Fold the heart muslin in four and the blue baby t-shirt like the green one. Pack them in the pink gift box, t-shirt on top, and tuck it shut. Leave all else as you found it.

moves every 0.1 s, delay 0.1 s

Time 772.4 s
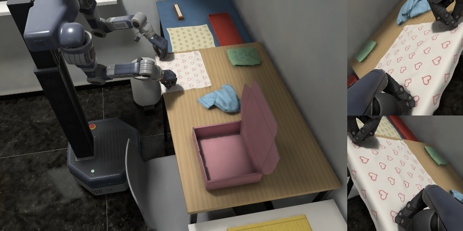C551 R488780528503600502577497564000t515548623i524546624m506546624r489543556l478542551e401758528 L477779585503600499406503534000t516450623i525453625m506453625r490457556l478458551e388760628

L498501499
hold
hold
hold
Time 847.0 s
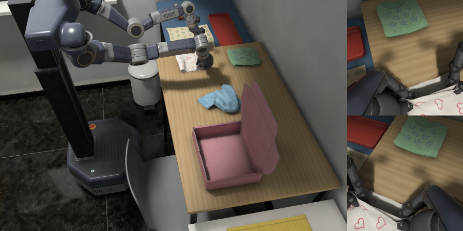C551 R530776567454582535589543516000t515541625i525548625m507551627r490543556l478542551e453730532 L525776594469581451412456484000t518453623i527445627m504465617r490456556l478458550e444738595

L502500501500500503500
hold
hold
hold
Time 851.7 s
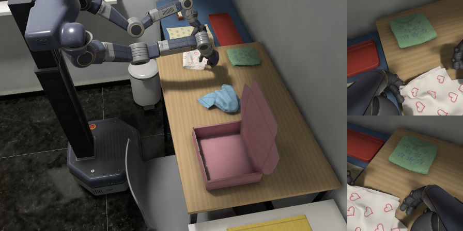C551 R538770566466588534594530517037t515521624i524573625m507573625r490540566l479539559e455729531 L529771603480587456406470483039t515479624i521419626m504432625r490460566l479460559e443738598

R502495497499500497500 L505494503503501497500
R501496498499500498500 L503496502502500498500
L501497500
hold
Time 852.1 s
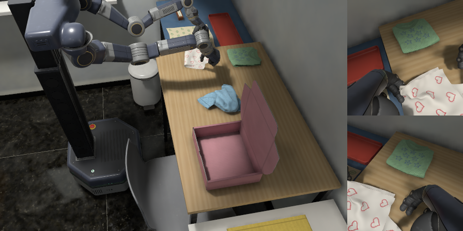C551 R540769566470589533595526517037t515521624i524573625m507573625r490540566l479539559e454729531 L531769604483590459405474483039t515479624i521419626m504432625r490460566l479460559e444737598

hold
hold
Lt501486500i500512500m500511499
Lt503476498i502511501m500516493
Lt503475496i501518497m501516492
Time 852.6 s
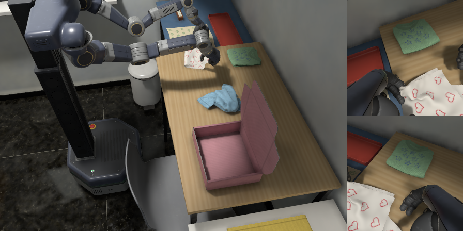C551 R540769566470589533595526517037t515521624i524573625m507573625r490540566l479539559e454729531 L531768604483590459405474483026t516472624i521425626m504438624r490460566l479460559e444737598

Lt503482496i500517496m501515491
Li499517495m501514490
Li499514495m500513489
Li499515494m500512488
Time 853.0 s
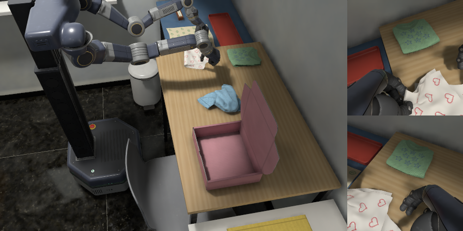C551 R540769566470589533595526517037t515521624i524573625m507573625r490540566l479539559e454729531 L531769604483590459405474483000t519454622i522439624m505458612r490460566l479460559e444737598

Lt500495498m500511488
Li498515494m500509489
Lm500506490
Li498515494m500503492
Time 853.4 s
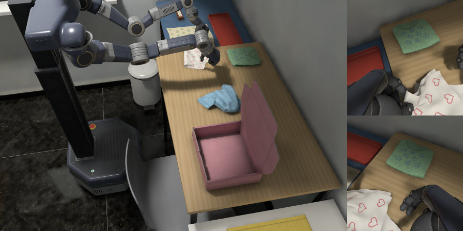C551 R540769566470589533595526517037t515521624i524573625m507573625r490540566l479539559e454729531 L531769604483590459405474483000t518457623i521443623m505469601r490460566l479460559e444737598

Li499515493m501502492
Lm501502492
L499499499500501500500i500515493
L499500498500503500500m500502492
L500500495501505500500m500502492
L500500493502508500500m500501493
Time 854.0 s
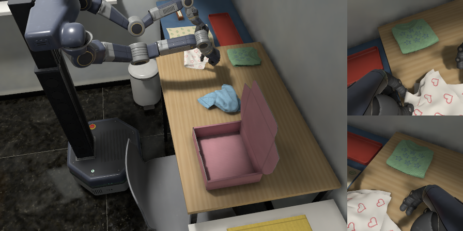C551 R540769566470589533595526517037t515521624i524573625m507573625r490540566l479539559e454729531 L531769604482590459405474484000t518458623i522444623m505469594r490460566l479460559e444737598

L500501491502509500500m500501493
L501501491501510500500m500500493
L502501490502511499500m500500494
L501502492503511499500m500499494
